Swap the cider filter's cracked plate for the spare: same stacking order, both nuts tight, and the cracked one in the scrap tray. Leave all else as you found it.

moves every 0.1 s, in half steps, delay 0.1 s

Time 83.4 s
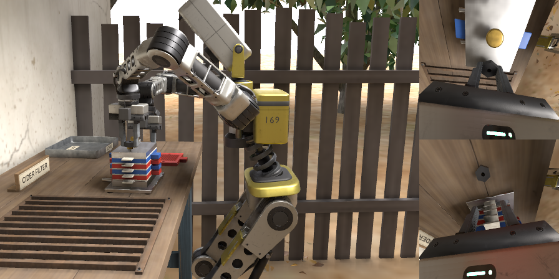C512 R440597632498598480599500490049e452543714 L436580588499600499598501483030e472504530

L500482502502504498500
L492480498502518498500
L480486493500538500500
L463494488500564500500
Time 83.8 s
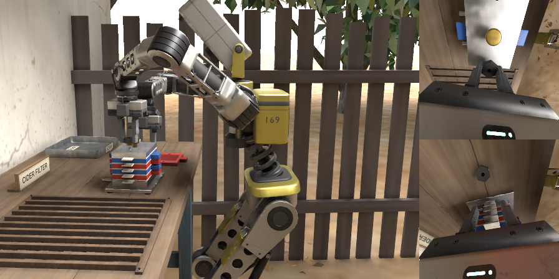C512 R441597632498598480599500490049e452543714 L435577588500600500596500473030e472504529

L451502484500584500500e478528497
L447506483500594500500e478528499
L447508485500596502500e476530501
L447508485500596502500e478532501
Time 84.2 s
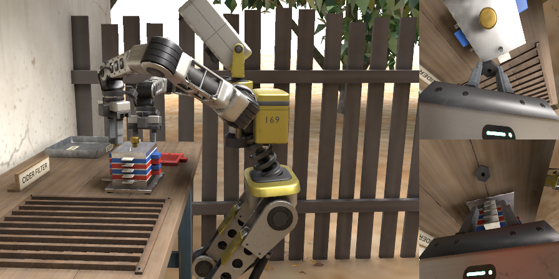C512 R440597632498598480599500490049e452543714 L424577585500600500561500421030e468510528

L449508483500596500500e478530505
L451512484498596500500e478530507
L453516486500596502500e478530507
L457526486500598502500e480532505
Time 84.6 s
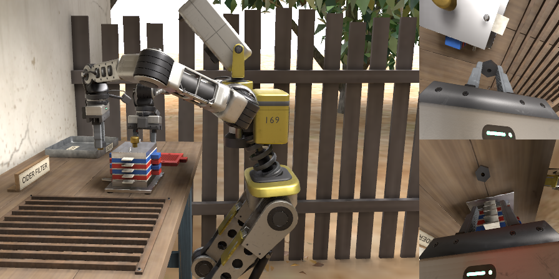C512 R441597632498598480599500490049e452543714 L413580581500600500493500400030e463517529

L463534488500598500500e480534505
L472546491500596500500e482534505
L476556493500596502500
L480566493500596502500
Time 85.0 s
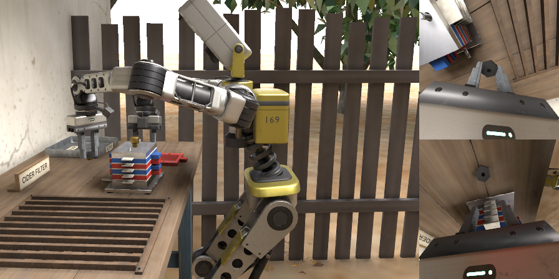C512 R440597632498598480599500490049e452543714 L406588579500600500428500430030e459524530

L486570495500594500500
L488574497500590500500e488536505
L488574497500580502500
L492566498500552502500
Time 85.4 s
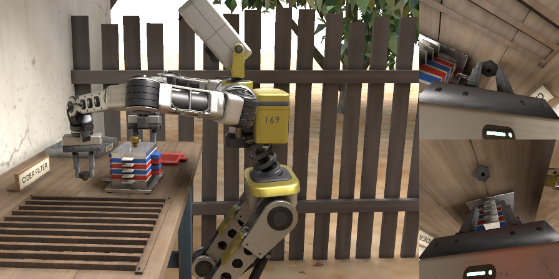C512 R440597632498598480599500490049e452543714 L402604578500600500400500493030e455534531

L498552498500524500500
L500532500
L500516500500502500514
hold
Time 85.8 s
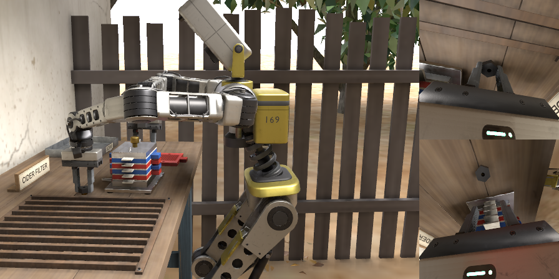C512 R440597632498598480599500490049e452543714 L401614578500600500401500510030e454540532

hold
L500500500
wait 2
L500474500
L502450500
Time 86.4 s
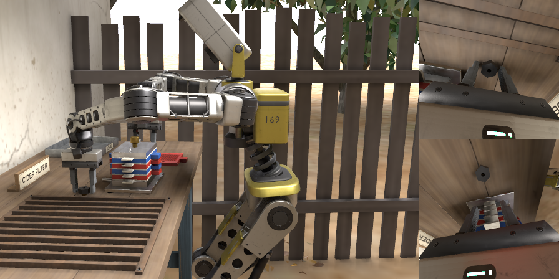C512 R440597632498598480599500490049e452543714 L401614578500600500401500510044e454541532

L510448496
L522458491504500500504
L541470480508500500500e534478454
L565480473512500499500
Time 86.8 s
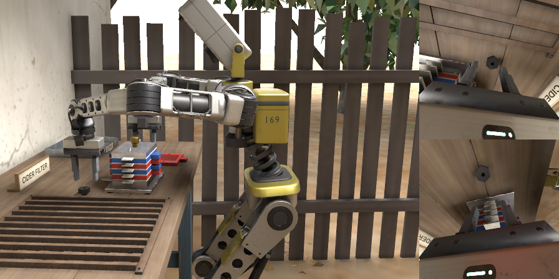C512 R440597632498598480599500490049e452543714 L405603576500600502401500510048e457536528

L581482476516500497500
L585482484516500497500
L584482496514500497500
L578484506514500497500
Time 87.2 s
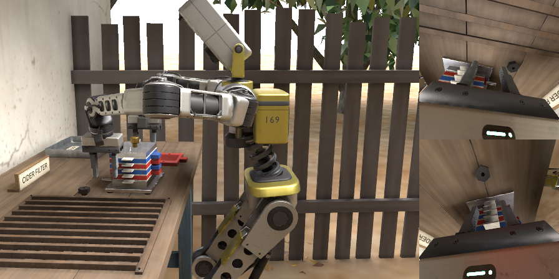C512 R441597632498598480599500490049e452543714 L422599572501599513401499510048e469535514

L563488517512500497500e535496474
L543492524508500498500e515496489
L521496517e504496498
L506500506
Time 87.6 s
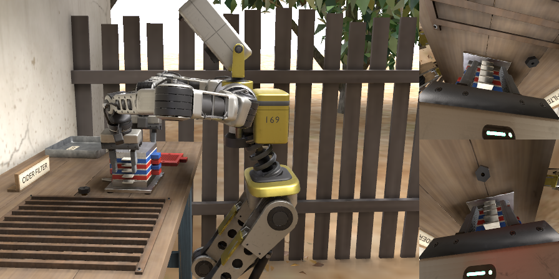C512 R440597632498598480599500490049e452543714 L434597575502598520401500510048e477535507

hold
hold
R499512484498500502500 L501510518
R496524468 L502522532502500500500
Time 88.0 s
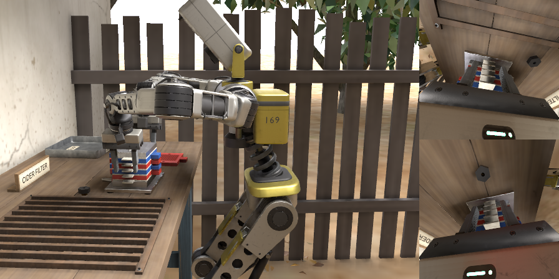C512 R440597632498598480599500490049e452543714 L435597576502598520401500510048e477535507

R497528470 L501528530
R497524480 L503524520
R500514490 L502514510
hold
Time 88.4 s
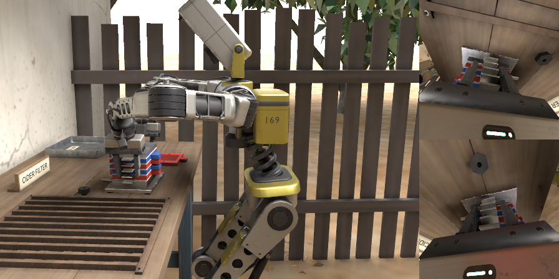C512 R440602626497598479599500490049e449545709 L435602582502598521401500510048e473536510

hold
R500500500500498500460 L500498500500500500460
R500500500500498500460 L500498500500500500460
R500500500500500500463 L500500500500500500466
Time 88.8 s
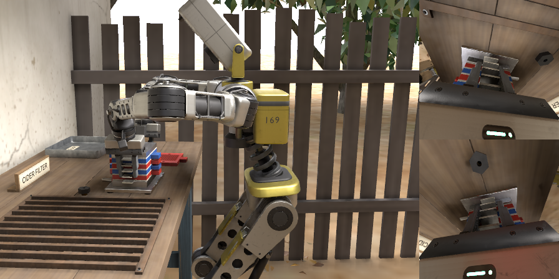C512 R440603626497598479600501490032e449546709 L435603582502598521401500510031e472536510

L500500500
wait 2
R502482500 L500482500
R502464500e502476504 L500464500
R500442500e502464500 L500442500
R500428502e504464502 L500432500
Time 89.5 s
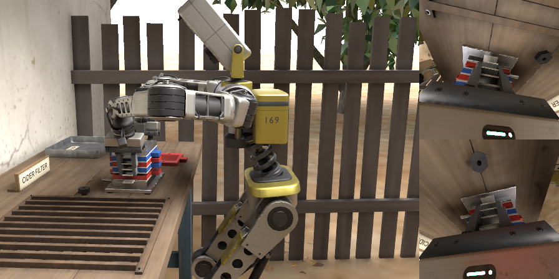C512 R440600626498598479599500490032e449544709 L435600582503598521401500511031e473535510

R500424502e504468498 L500424500
R502428500e506466502 L500428498
R502436502e506466500 L500436498
R500448502e504476500 L500448500
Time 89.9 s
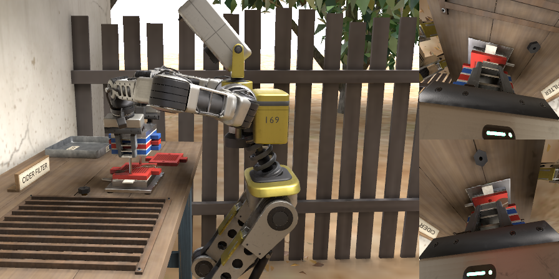C512 R440585626498598479600500490032e450536709 L435585582502598521401500511031e474530510

R500468502e502490500 L500468498
Re502496502 L500486498
hold
hold
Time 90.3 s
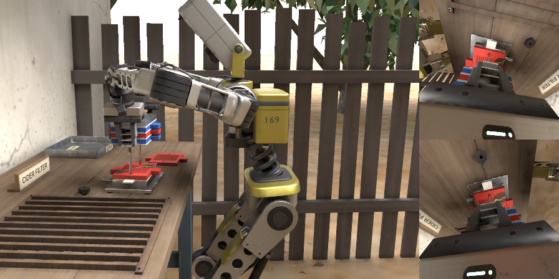C512 R440578626498598479600500490032e451533708 L435578582502598521401500511031e475527511

R470496505 L468496504
R436496511 L434496509
R413500514 L411500512
R403502515e493508488 L403500513e449494555
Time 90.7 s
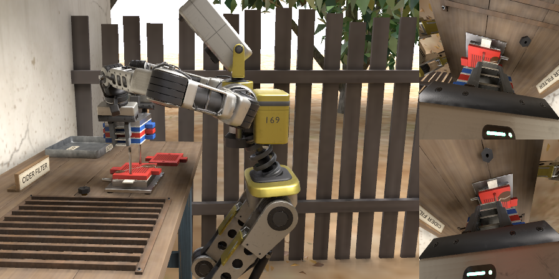C512 R433578627498598480599500490032e450534708 L429578583503598521401500511031e471527514

R401510515e491508482 L401508513e449500559
R401522517e489516479 L401522515e449514561
R407540515e487524475 L407540513e449526563
R413552512e487530471 L415552512e453534562
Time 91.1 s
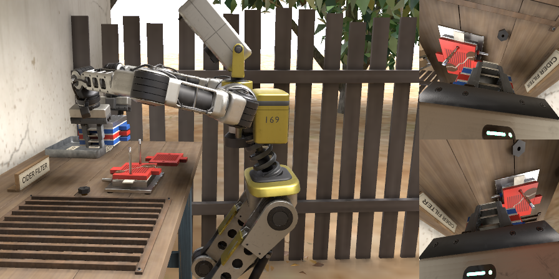C512 R412581630498598479599500490032e448537704 L407581586503598521401501511031e460529527

R422562512e486534469 L422562512e459538562
R432572509e488538469 L432572509e465542560
R454584506e493542476 L456584506e476546541
R478590503e497544488 L478590503e487546523
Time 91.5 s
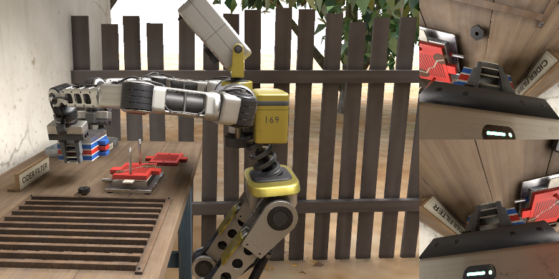C512 R394595633498598479600500490032e445545697 L390595589503598521401501511031e450537540

R492574500e500540494 L494574500
R498552500e500528496 L500552500
R500532500e500514498 L500532500
R502522500e502510502 L502522500
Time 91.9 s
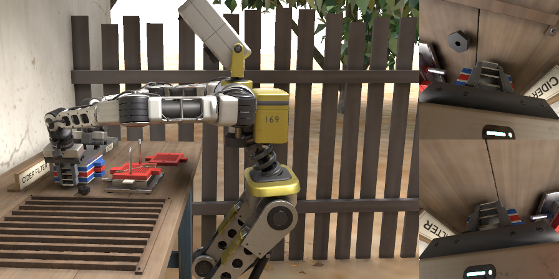C512 R391612633498598479600500491032e444553694 L387612589503598521401500510031e448546544

R502508500e500504500 L502508500
R502502500500502500517
hold
hold
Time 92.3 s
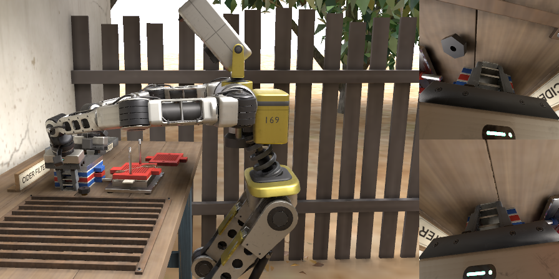C512 R391616633497598479600501490040e445554694 L387616589502598521401500510032e448548544

hold
hold
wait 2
R502470510
R503438518500500500504
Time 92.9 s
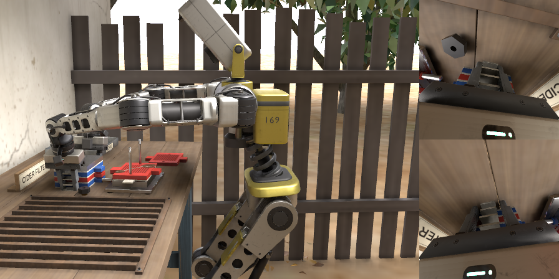C512 R392615633498598479599500490049e445555694 L387616589502598521401500510031e448548544

R507418520498502500500
R519420521498506500500e508458532
R545434518500520500500e516460549
R571452513498534500500e525468563
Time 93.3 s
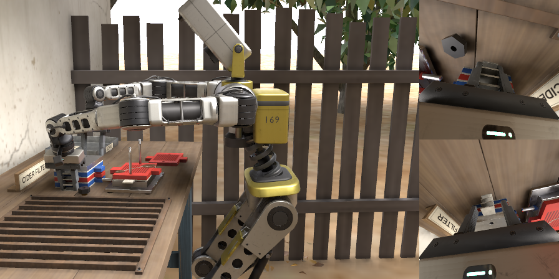C512 R395598637496598479599501485053e446547700 L387616589502598521401500510031e448548544

R589462510496542500500
R597462509496546500500
R599462509496546500500
R598464507496548500500
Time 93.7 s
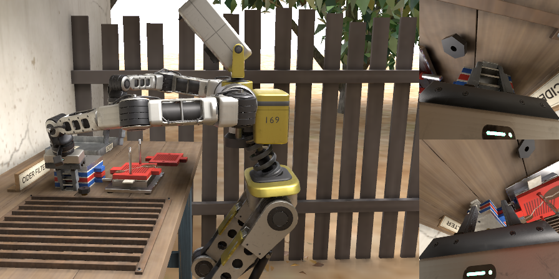C512 R414589640488597479589501455053e452541714 L387616589502598521401500510031e448548544

R600466495496552500500
R599472479496554500500e506462496
R592482459498556500500
R585490442498558502500
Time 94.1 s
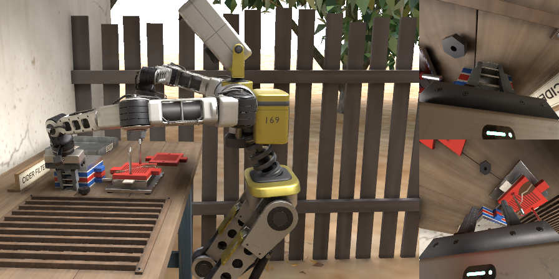C512 R436583637479596483565500424053e457534719 L387616589502598521401500510031e448548544

R579494430498556502500
R574498426496556502500
R568504423496556502500 L500498500
R560514421498554502500
